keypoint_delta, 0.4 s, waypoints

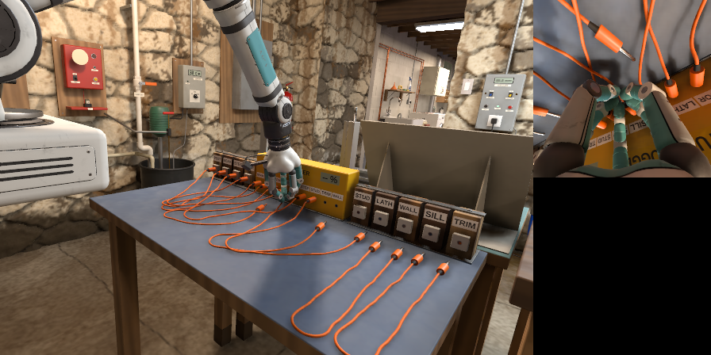R 70 272 885, 18 96 20, 61 -27 74, 13, tips 0 -18 146, 10 -7 143, 11 8 144, -11 6 143, -11 -7 144. Base. Camera 1074, 1 24 97, 100 -6 0

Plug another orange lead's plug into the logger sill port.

R492489492479509474523489528t500485501i519498504m507517503r492519503l482497503
